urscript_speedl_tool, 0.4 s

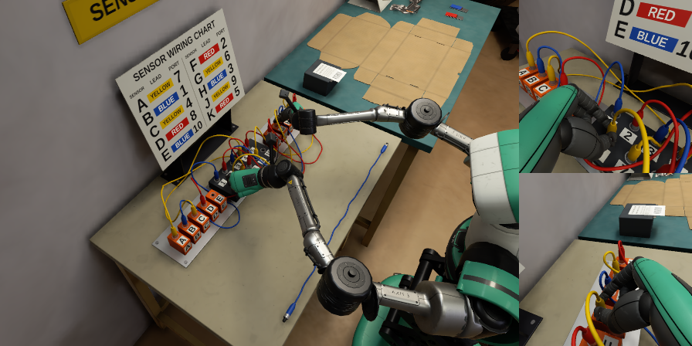R 79 860 936, -59 73 33, 51 2 86, 1, tips 15 35 124, 16 57 125, 6 45 63, -10 43 55, -22 42 51. L -63 881 694, -28 75 60, 93 5 37, 0, tips 16 -37 124, 16 -58 126, 6 -45 62, -10 -43 55, -22 -42 51. Base. Camera 1805, 1 78 63, 100 -2 0

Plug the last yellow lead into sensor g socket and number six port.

speedl(in_tool([-0.007, 0.000, 0.010, 0.00, 0.00, 0.00]), a=5) # right
rq_move(255) # right
set_thumb([0.000, 0.000, 0.000]) # right
set_index([0.000, 0.000, 0.000]) # right
set_middle([0.000, 0.000, 0.000]) # right
set_ring([0.000, 0.000, 0.000]) # right
set_little([0.000, 0.000, 0.000]) # right
speedl(in_tool([-0.009, 0.000, 0.009, 0.00, 0.00, 0.00]), a=5) # left
rq_move(255) # left
set_thumb([0.000, 0.000, 0.000]) # left
set_index([0.000, 0.000, 0.000]) # left
set_middle([0.000, 0.000, 0.000]) # left
set_ring([0.000, 0.000, 0.000]) # left
set_little([0.000, 0.000, 0.000]) # left
set_base([0.000, 0.000, 0.000])
